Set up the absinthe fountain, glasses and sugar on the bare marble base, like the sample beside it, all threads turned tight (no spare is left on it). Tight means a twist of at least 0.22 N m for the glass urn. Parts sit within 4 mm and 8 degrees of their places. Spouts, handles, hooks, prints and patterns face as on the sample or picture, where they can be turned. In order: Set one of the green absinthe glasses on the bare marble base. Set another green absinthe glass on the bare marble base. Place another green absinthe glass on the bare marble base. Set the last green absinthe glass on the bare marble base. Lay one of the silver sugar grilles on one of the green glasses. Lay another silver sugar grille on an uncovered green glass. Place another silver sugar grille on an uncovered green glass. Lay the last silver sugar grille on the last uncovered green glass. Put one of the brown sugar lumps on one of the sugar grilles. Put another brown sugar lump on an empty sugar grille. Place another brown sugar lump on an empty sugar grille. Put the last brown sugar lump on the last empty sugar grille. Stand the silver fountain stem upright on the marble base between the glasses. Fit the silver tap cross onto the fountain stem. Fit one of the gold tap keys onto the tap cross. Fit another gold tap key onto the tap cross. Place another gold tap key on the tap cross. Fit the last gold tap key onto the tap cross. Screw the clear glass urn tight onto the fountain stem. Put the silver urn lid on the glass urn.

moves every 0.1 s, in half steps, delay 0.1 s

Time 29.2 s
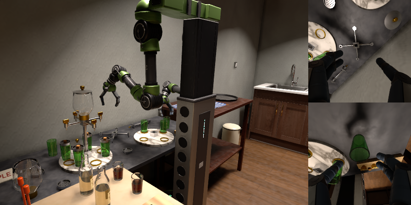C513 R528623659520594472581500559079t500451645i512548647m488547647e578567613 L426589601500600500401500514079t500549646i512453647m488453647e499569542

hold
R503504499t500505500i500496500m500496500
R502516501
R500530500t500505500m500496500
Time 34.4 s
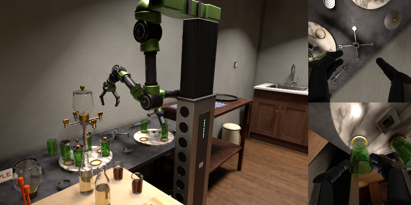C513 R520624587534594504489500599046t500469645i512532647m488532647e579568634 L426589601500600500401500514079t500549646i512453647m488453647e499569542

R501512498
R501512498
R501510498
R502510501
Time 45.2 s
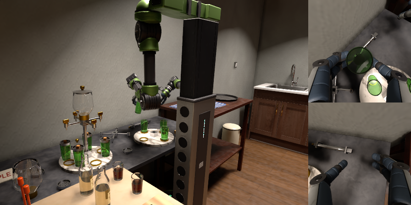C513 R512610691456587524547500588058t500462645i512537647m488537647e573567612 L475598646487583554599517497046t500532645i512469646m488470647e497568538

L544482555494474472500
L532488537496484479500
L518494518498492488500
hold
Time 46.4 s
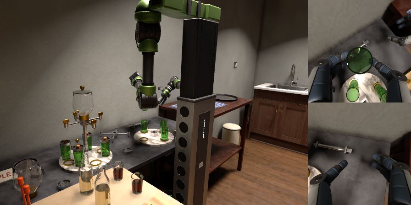C513 R512610691456587523547500588058t500462645i512537647m488537647e573567612 L483596656494587550599500512046t500532645i512469646m488470647e492569547

hold
hold
hold
B498502500
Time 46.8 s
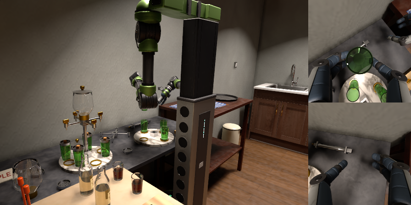C513 R512610691456587523547500588058t500462645i512537647m488537647e573567612 L483596656494587550599500512046t500532645i512469646m488470647e493569546

B492508500
B484516500
B475525500
B467533500
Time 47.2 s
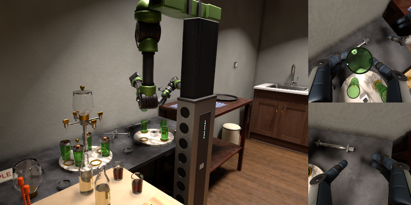C513 R513611687456587523547501588058t500462645i512537647m488537647e573567608 L483596651494587549599500512046t500532645i512469646m488470647e493569542

B460539499
B456544499
R501498498 B454546500
B453547500
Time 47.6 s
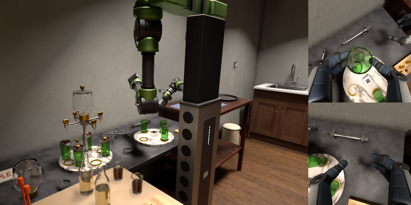C513 R514610661456586524547500588058t500462645i512537647m488537647e574567585 L484596626494587550599500512046t500532645i512469646m488470647e494569519

B454546499
B456544499
B460539500
B466534500
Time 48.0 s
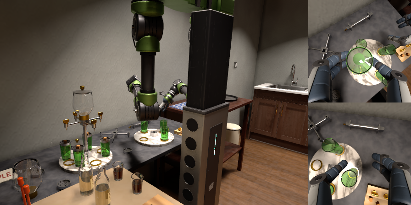C513 R515610634456587524547500588058t500462645i512537647m488537647e575567558 L485596599494587550599500512046t500532645i512469646m488470647e494569493

B473527500
B481519500
B490510500
hold
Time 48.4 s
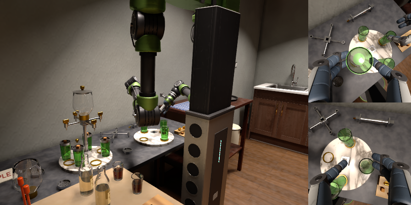C513 R515609618456586524547500588058t500462645i512537647m488537647e576567541 L485595583494586550599500512046t500532645i512469646m488470647e495569475

hold
hold
hold
hold
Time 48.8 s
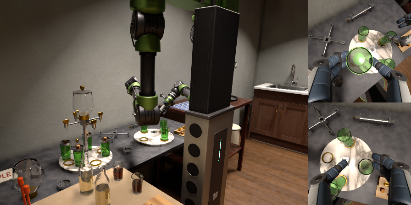C513 R515610620456587523547500588058t500462645i512537647m488537647e576567540 L485596585494587549599500512046t500532645i512469646m488470647e495569475

hold
Rt500508500i500491500m500491500 L502506496
Rt500501500i500499500m500499500 L500518500
Rt500506499i500495499m500495499 L502542501
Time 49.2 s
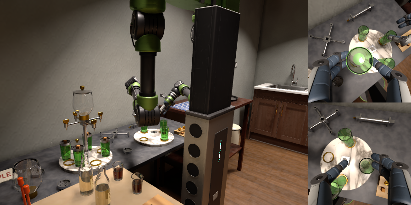C513 R515610619456586524547500588051t500465646i512533647m488534647e576567540 L485596584494587550599500512046t500532645i512469646m488470647e495569474

Rt500505500i500494500m500494500 L503562499
Rt500505500i500495500m500494500 L503584497
Rt500504500i500495500m500495500 L504598495
Rt500501500i500499500m500498500 L504598495
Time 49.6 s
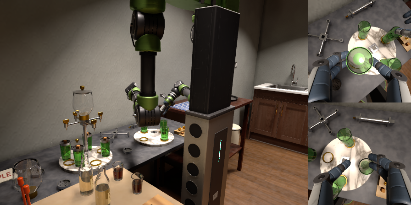C513 R515610620456587524547500588042t500470645i512529647m488529647e576567540 L485605585494587550599500512046t500532645i512469646m488470647e495569473

Rt500506499i500495499m500495499 L504590495
Rt500503500i500498500m500498500 L503568497
Rt500504499i500497499m500496499 L503548497
Rt500499500i500501500m500499500
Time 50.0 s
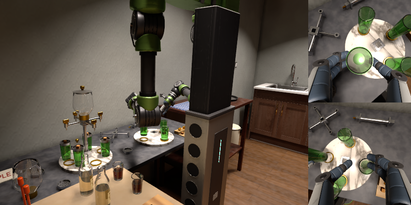C513 R515610619456587524547500588034t500474645i512525646m488525646e576567540 L486620584494587550599500512046t500532645i512469646m488470647e495569472

Ri500500501m500501500 L501510498
Rt500499501i500500501m500501501
Rm500501500
hold
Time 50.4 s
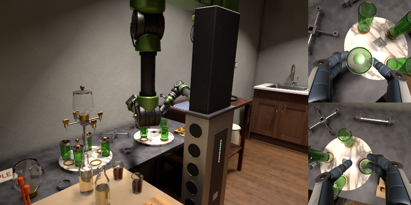C513 R515610619456587524547500588035t500474645i512525647m488525647e576567540 L486623584494587550599500512046t500532645i512469646m488470647e495569472

hold
hold
hold
hold
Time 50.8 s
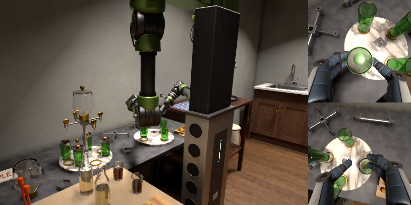C513 R515610619456587524547500588034t500474646i512525647m488525646e576567540 L486623584494587550599500512046t500532645i512469646m488470647e495569472

L502498501
hold
hold
L501498498
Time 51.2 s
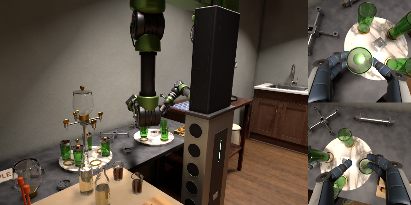C513 R515610619456587524547500588034t500474646i512525647m488525646e576567540 L486623585494587550599500512046t500532645i512469646m488470647e495569472

hold
hold
hold
L501502498498500499500
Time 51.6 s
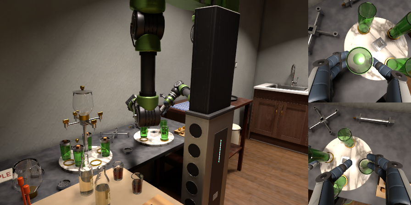C513 R515610619456587524547500588034t500474646i512525647m488525646e576567540 L486623585494587550599500512046t500532645i512469646m488470647e495569472

L502504501496500498500
L501506503494500498500
L501506503
L500508500
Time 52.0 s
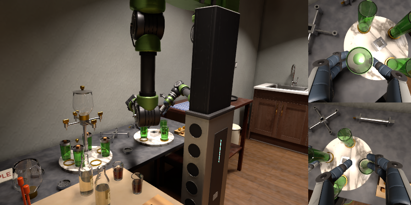C513 R515610619456587524547500588034t500474646i512525647m488525646e576567540 L486624585495588548599499512046t500532645i512469646m488470647e495569473

L501510498
L501510498
L501510498
L501510498
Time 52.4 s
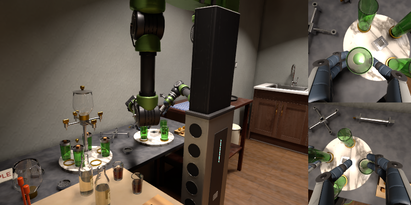C513 R515610619456587524547500588034t500474646i512525647m488525646e576567540 L486625585495588547599499512046t500532645i512469646m488470647e495569474

L501510498
L501512498
hold
hold
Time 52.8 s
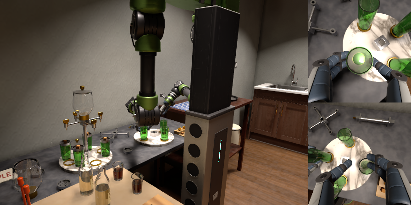C513 R515610619456587524547500588034t500474646i512525647m488525646e576567540 L486628585495588547599499512046t500532645i512469646m488470647e495569474

L501500498t500487498m500512497
hold
hold
Lt500493499i500506499m500506499
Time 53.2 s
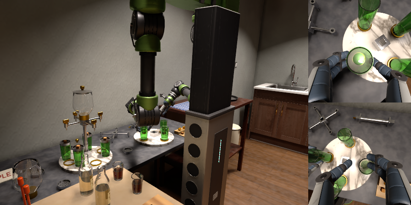C513 R515610619456587524547500588034t500474646i512525647m488525646e576567540 L486628585495588547599499512046t500532645i512469646m488470646e495569474

L503496499t500500499i500500501m500499500
L503490499t500501499i500498500m500498500
L501482498t500502500i500497500m500497500
L501468498t500503500i500496499m500496500
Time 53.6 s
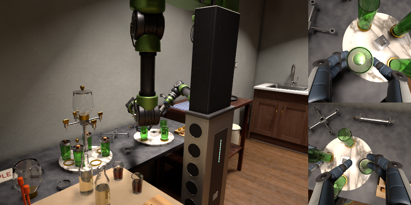C513 R515610619456587524547500588034t500474646i512525647m488525646e576567540 L486628585495588547599499512050t500534645i512467647m488468647e495569474

L497454497498498499500t500508500i500493500m500492500
L487440495495492496500i500493500m500492500
L473428491490484494500t500505500
L452422486483470489500
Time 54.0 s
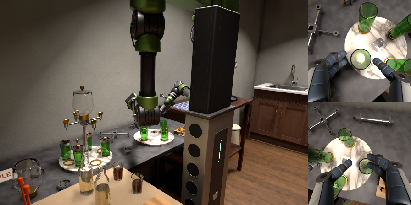C513 R515610619456587524547500588034t500474646i512525647m488525646e576567540 L485622585495588546599499513062t500541645i512461647m488462647e495569474

L430422482476456486500i500499500
L407424479472444484500
L392428479471438486500
L379432484473436493500
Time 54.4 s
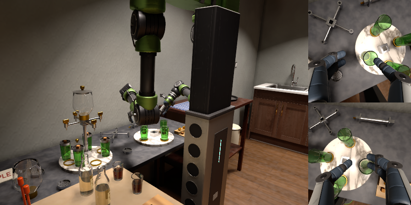C513 R515610619456587524547500588034t500474646i512525647m488525646e576567540 L475610582494593535594494533066t500542645i512459647m488459647e494569477

L374438491474438500500
L368444499481442509500
L367448508486448518500
L367450512493452523500
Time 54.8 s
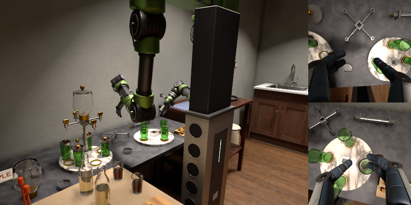C513 R515610619456587524547500588034t500474646i512525647m488525646e576567540 L452599581485597517575500566066t500542645i512459647m488459647e489569486

L369448513496454526500
L371440509500454526500
L373434504505454526500
L378426493510450522500
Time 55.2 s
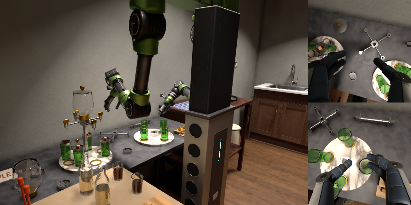C513 R515610619456587524547500588034t500474646i512525647m488525646e576567540 L431590583469595508555511583066t500542645i512459647m488459647e483567495

L382422481514446519500
L388416467518442514500
L393412456524440510500
L398412443528436505500
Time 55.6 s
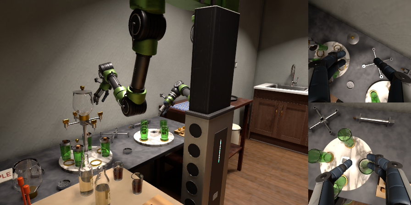C513 R515610619456587524547500588034t500474646i512525647m488525646e576567540 L412578580459591504527508596066t500542645i512459647m488459647e477565499

L404412434532434500500
L408414423536432496500
L412418414540430493500
L415424406544430492500
